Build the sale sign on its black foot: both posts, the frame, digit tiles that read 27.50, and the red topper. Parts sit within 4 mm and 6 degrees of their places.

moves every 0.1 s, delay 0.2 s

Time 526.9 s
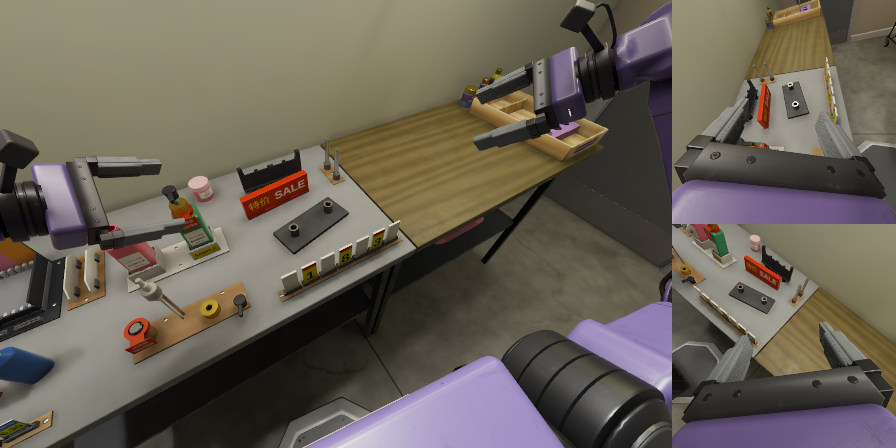C550 R562560358433564539523468592094e624583281 L437571322565544562547541422094e371559211

hold
R500498500 L500498500
R500493500e500494500 L500493500e500494500
R500486500e500486500 L500486500e500486500
R500478500e500478500 L500478500e500478500
R500471499e500472501 L500471500e500473500
R500468499e500470502 L500468499e500471500
R500467500e500469502 L500467500e500470500
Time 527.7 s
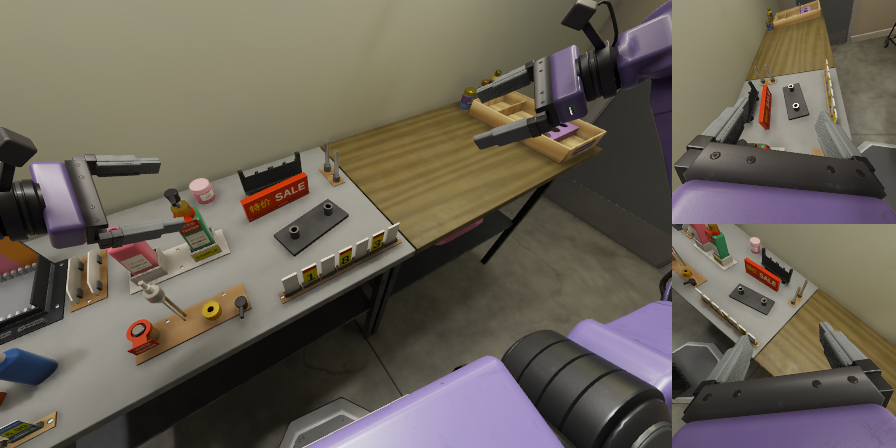C550 R562559358433564539523468592094e624581281 L437571322565543562547541422094e371558211

R500468500e500470501 L500469500e500470500
R500470500e500470500 L500470500e500471500
R500471500e500471500 L500471500e500471500
R500471500e500471500 L500471500e500471500
R500471500e500471500 L500471500e500471500
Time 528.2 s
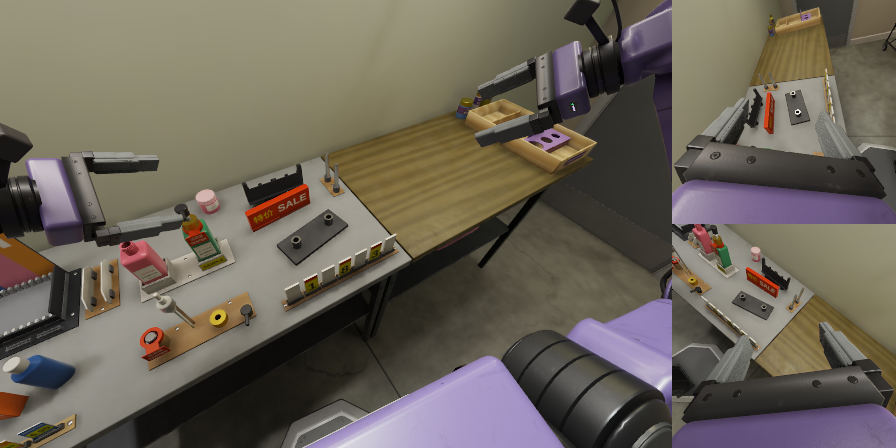C550 R562558358433564539523468592094e624580282 L437569322565544562547541422094e371557211

R500471500e500472500 L500472500e500472500
R500473500e500473500 L500473500e500473500
R500474500e500474500 L500474499e500474500
R500474500e500474499 L500474499e500473500
R500473500e500472499 L500472499e500472500
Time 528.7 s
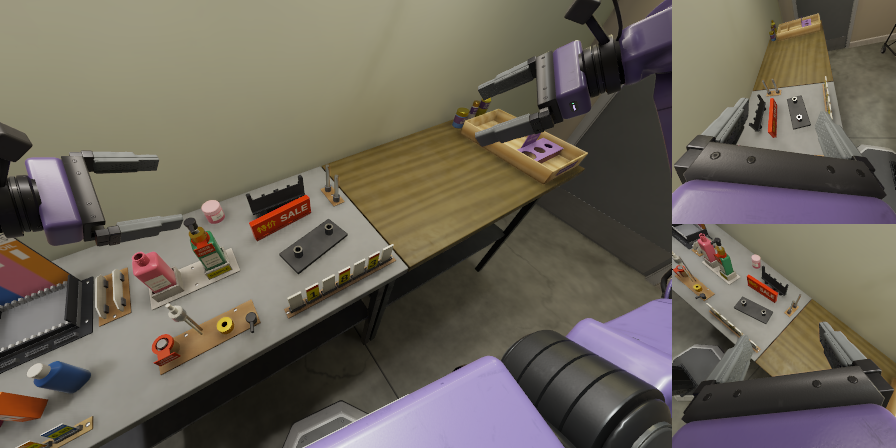C550 R562558358433564539523468592094e624580282 L437569322565544562547541422094e371557211

R500473500e500472499 L500473500e500471500
R500477499e501475497 L500477500e500473500
R500484499e501482498 L500484500e500480500
L500492500
hold
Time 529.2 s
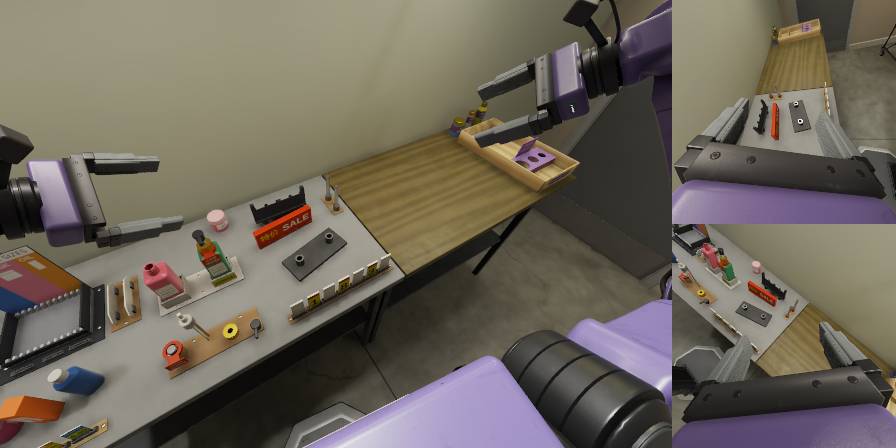C550 R562559358433564539523468592094e624581281 L437570322565544562547541422094e371558211

hold
hold
B504500503
B515500515
B531501530
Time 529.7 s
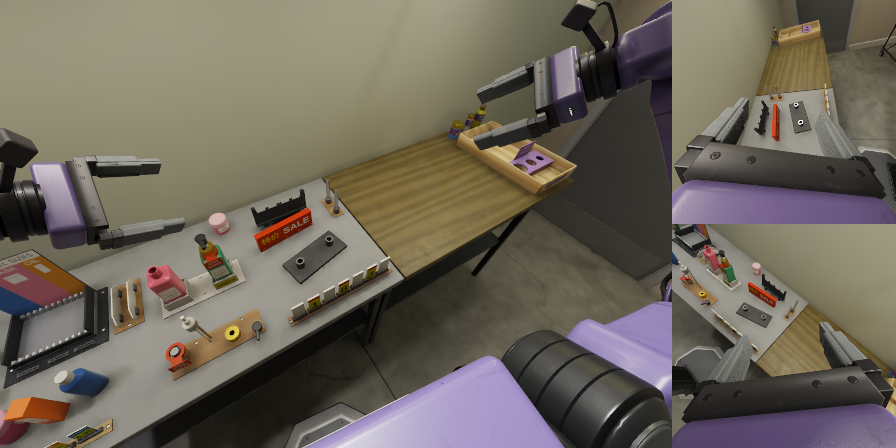C550 R562559358433564539523468592094e624582281 L437571323565543562547541422094e371559212

R496501506 B544502543
R493503509 B547502544
L495503506 B540501537
B525501522
hold
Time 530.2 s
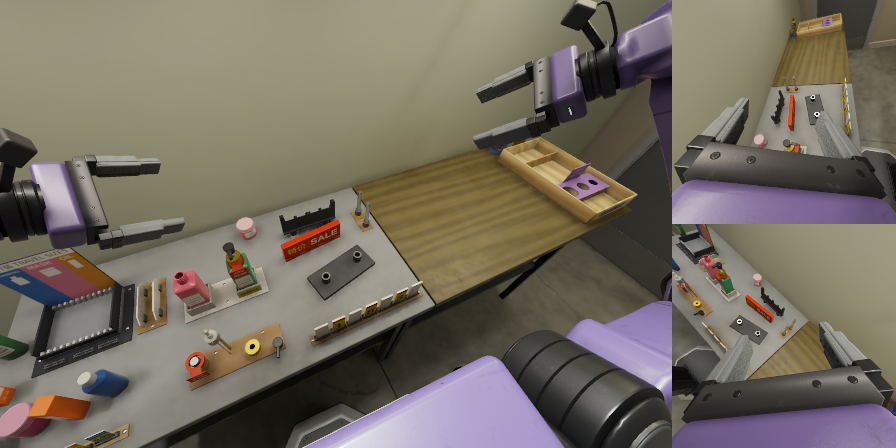C551 R562560358434564538523469592094e626582279 L438572322566544562547540421094e372558208

R508495487
hold
hold
L497503506
hold
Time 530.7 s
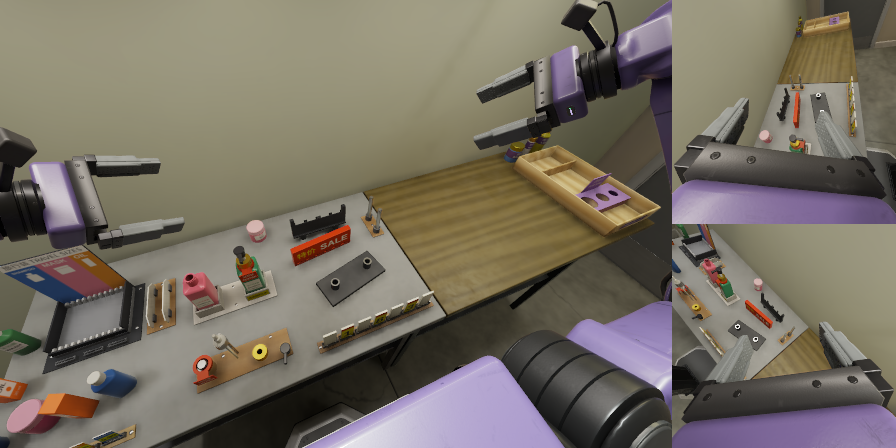C550 R562559358433563539523468592094e623583283 L437570323565543562546542422094e370559213

hold
hold
hold
hold
hold
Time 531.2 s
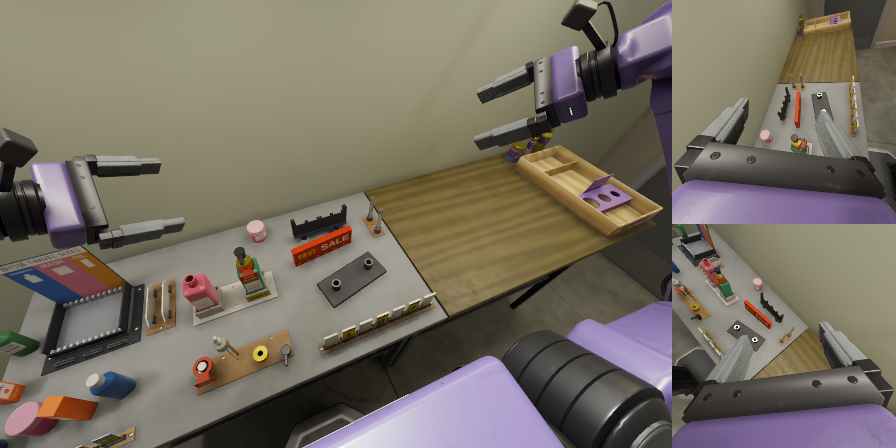C550 R562559358433564539523468592094e624582282 L437571322565543562547541422094e371559212

hold
hold
R496509503499503500460
R492520508497507501460
R484538518494514501460
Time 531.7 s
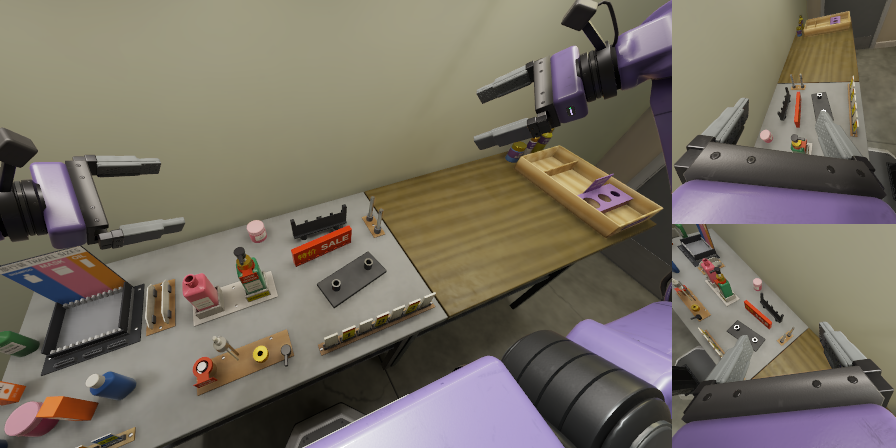C550 R562560358434564539523468592094e624582281 L437571322565544562547541422094e371559211

R478551525492519502469
R473561529491522502500
R472564530490523503500
R472566530490523504500
R472566530491524505500
